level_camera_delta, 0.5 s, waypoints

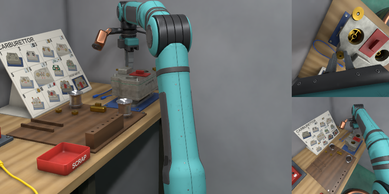R -71 414 1775, 0 100 0, 38 0 -93, 22. Camera 539, 0 30 95, 100 0 0

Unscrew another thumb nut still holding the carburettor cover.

R500500499500369500478
